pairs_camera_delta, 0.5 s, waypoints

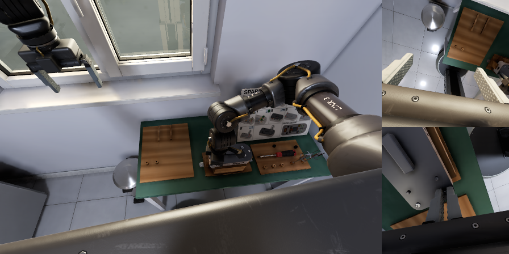R 105 148 706, 0 55 84, -13 83 -54, 8. L -334 -123 464, 0 55 84, 98 -15 10, 110. Base. Camera 802, 0 -55 -84

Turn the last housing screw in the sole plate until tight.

R: position x=+0 y=+0 z=+0 rotation rx=+0.0 ry=+26.4 rz=+40.1 grip=+15 | L: position x=+0 y=+0 z=+0 | base forward=+0 left=+0 turn_left=+0.0
